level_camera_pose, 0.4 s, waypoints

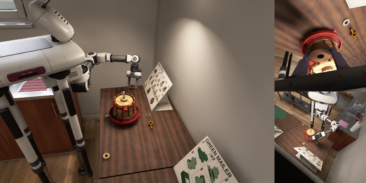R -27 739 1147, -11 90 -42, 91 -8 -40, 55. Base. Camera 1730, 1 57 82, 100 -2 0
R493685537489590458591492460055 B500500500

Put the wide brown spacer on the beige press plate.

R485658513494589455597495476045
